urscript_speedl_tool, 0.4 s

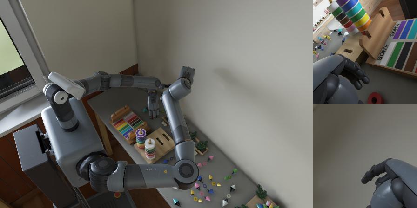R 137 962 919, 15 90 42, 27 -44 86, 48, tips 17 2 124, 27 90 125, 6 44 75, -13 40 66. L -40 1431 1058, 0 100 0, -16 0 99, 47, tips 17 -15 123, 26 -79 125, 6 -79 125, -15 -79 121. Camera 1479, 0 78 62, 100 1 0

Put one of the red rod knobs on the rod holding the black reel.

speedl(in_tool([0.000, 0.000, 0.000, 0.00, 0.00, 0.00]), a=5) # right
rq_move(128) # right
set_thumb([0.000, 0.000, 0.000]) # right
set_index([0.000, 0.000, 0.000]) # right
set_middle([0.000, 0.000, 0.000]) # right
set_ring([0.000, 0.000, 0.000]) # right
speedl(in_tool([0.001, -0.001, 0.052, 0.00, 0.00, 0.00]), a=5) # left
rq_move(155) # left
set_thumb([0.000, -0.010, 0.000]) # left
set_index([0.000, 0.012, 0.000]) # left
set_middle([0.000, 0.012, 0.001]) # left
set_ring([0.001, 0.012, 0.000]) # left
